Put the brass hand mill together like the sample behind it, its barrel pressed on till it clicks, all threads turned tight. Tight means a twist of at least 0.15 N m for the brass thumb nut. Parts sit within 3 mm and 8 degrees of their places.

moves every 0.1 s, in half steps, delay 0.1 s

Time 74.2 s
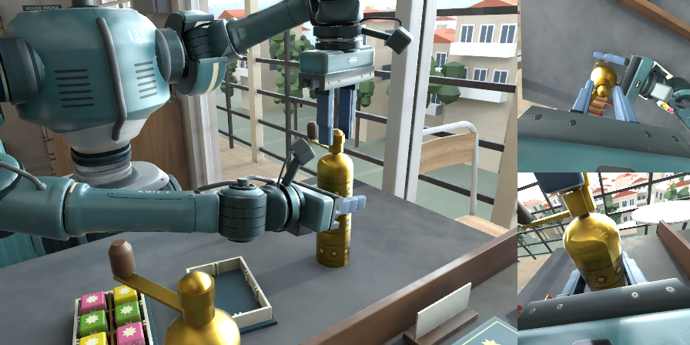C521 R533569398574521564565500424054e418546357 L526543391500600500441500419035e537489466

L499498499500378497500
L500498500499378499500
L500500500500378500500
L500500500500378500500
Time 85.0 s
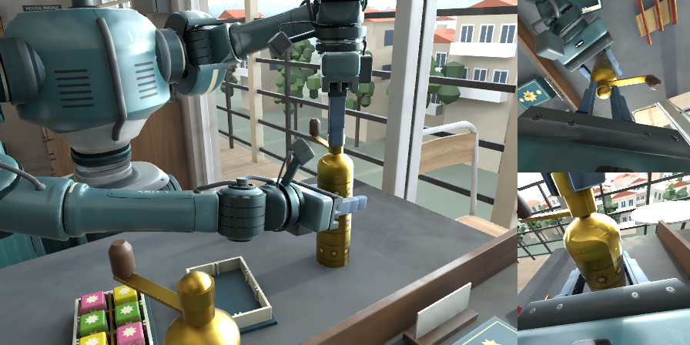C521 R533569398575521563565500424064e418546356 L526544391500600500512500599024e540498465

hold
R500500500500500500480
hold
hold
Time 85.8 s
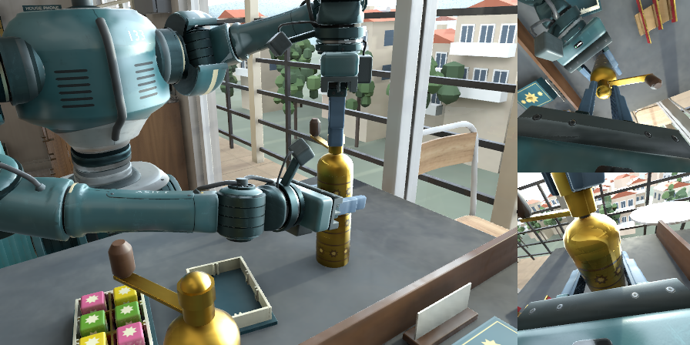C521 R533569398575521563564500423054e417546356 L526544391500600500521500598024e540498465

L500500500500596500500
L500500500500602500500e500504497
R499500501 L500500500500586500500
L499500499500556500500
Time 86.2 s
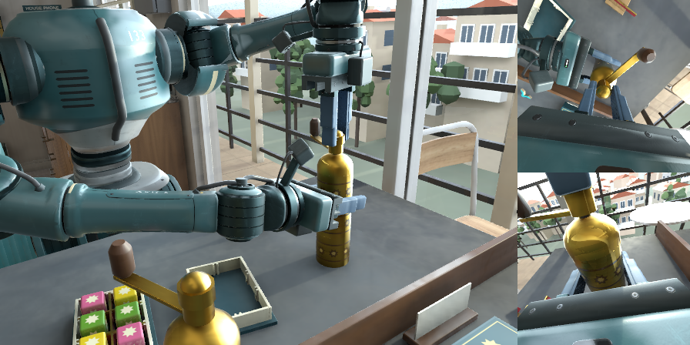C521 R533569398575521563564500423054e417546356 L526544391500600500575500567025e540500465

L499500499500526500500
hold
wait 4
R500500503
hold
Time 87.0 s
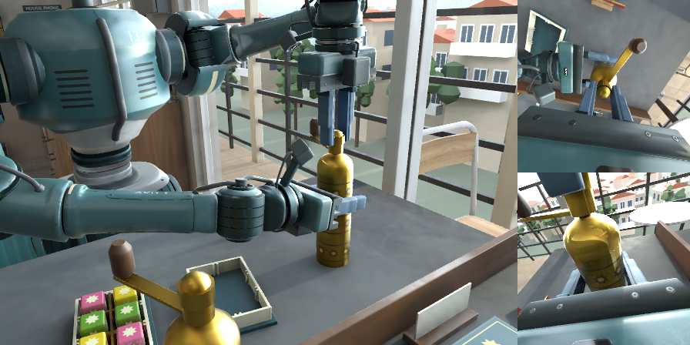C521 R533569398575520562564500423054e417547356 L526544391501600500581500559025e540500465

hold
R500500503499496501531 L500500500500504500519
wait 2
R499500499500500500500
hold
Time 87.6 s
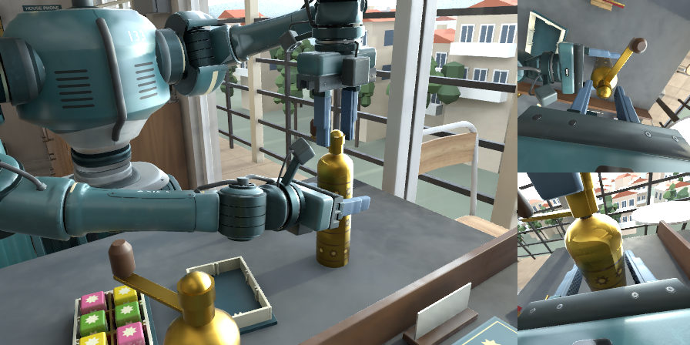C521 R533569399574521564565500424079e418546356 L526544391501600500582500557044e540500465

hold
R496500496 L500494500
R488500487 L500480500
R471500475 L504458507
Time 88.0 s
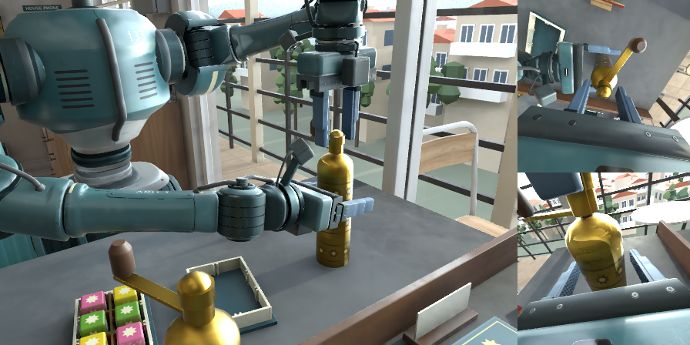C521 R532569398575521563565500424085e416546356 L526543391500600500582500557044e540499464

R454500463 L511436523
R443498452 L518432546
R436492447 L528448567
R435486446 L531470570501500501500
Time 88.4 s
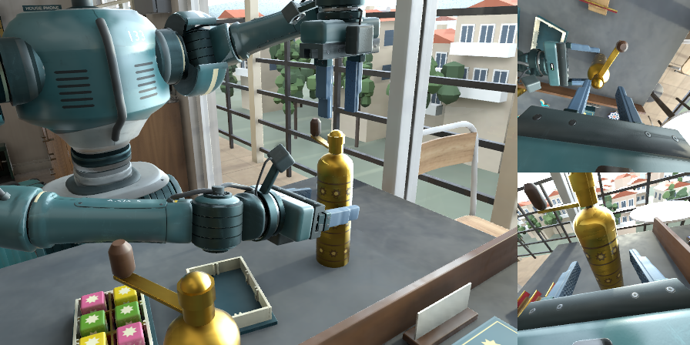C521 R522569390575521563565500424085e405546349 L529531398501600500582500557044e540496472

R436480447e436480467 L523484553
R448478456 L513490529
R464484468 L505496511500500500500
R479492484
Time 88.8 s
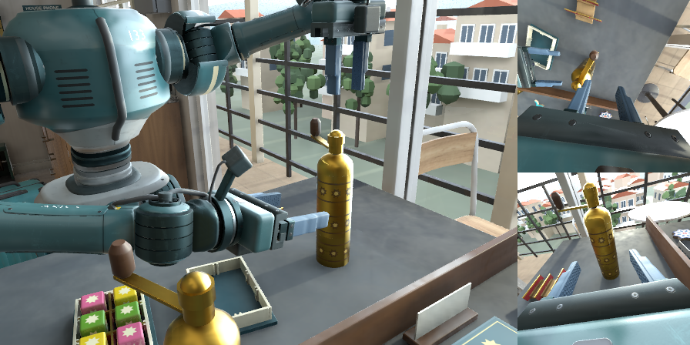C521 R510565379575521563565500424085e394543343 L533527407500600500582500557044e541497479

hold
hold
hold
hold
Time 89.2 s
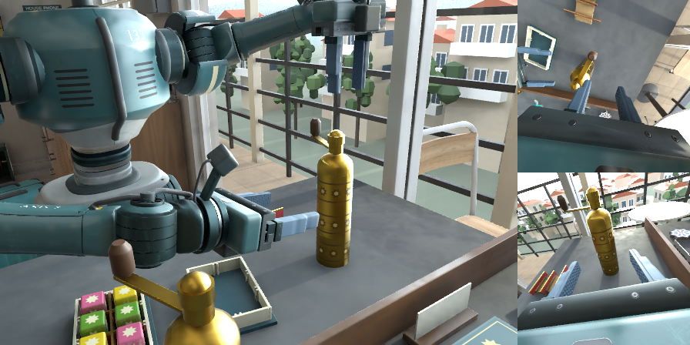C521 R509564378575521563565500424085e393543343 L533528408500600500582500557044e541497479

hold
R501500499
hold
R501500499
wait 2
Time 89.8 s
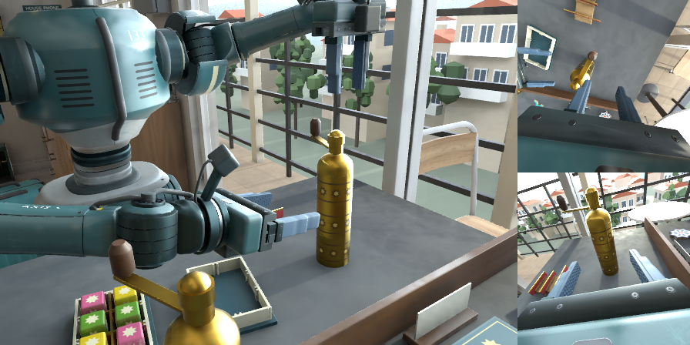C521 R509564378575521563565500424085e393543343 L533528408500600500582500557044e541497479

hold
hold
hold
hold
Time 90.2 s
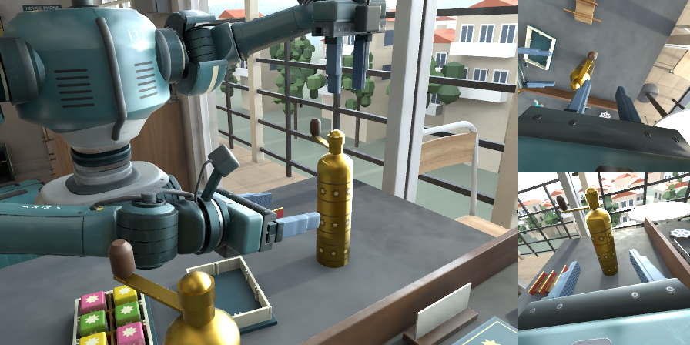C521 R509564378575521563565500424085e393543343 L533528408500600500582500557044e541497479

hold
hold
hold
hold
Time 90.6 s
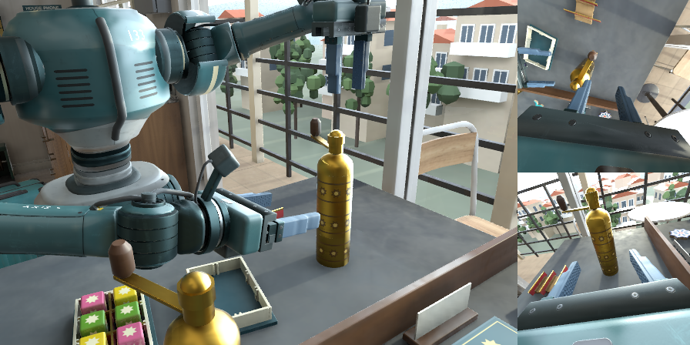C521 R509564378575521563565500424085e393543343 L533528408500600500582500557044e541497479

done
